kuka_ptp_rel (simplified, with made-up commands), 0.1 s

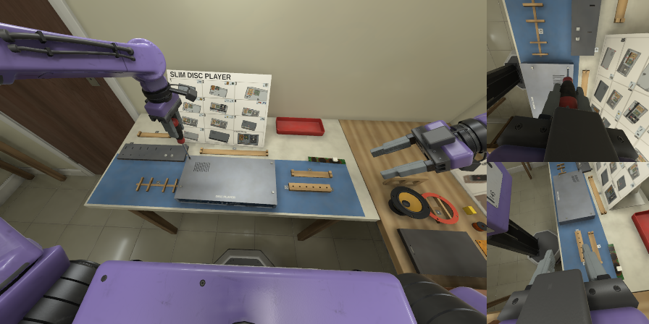R joints 126 101 76 116 -6 -115 -24, 361 -333 259, 2 71 -71, 100 -3 0, 55. L joints 154 23 19 99 -10 -77 123, 507 240 207, 0 0 -100, 98 -20 0, 30. Torso joints 665. Base. Head 2 55. Camera 122 2 590, 57 2 -82, 4 -100 0

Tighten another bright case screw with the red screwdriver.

R: PTP_REL {A1 0.02, A2 -0.06, A3 0.03, A4 -0.04, A5 0.05, A6 -0.03, A7 0.06}
L: PTP_REL {A1 -1.17, A2 2.78, A3 2.85, A4 0.24, A5 -3.29, A6 -1.49, A7 -8.43}
L: GRIP(20.8)
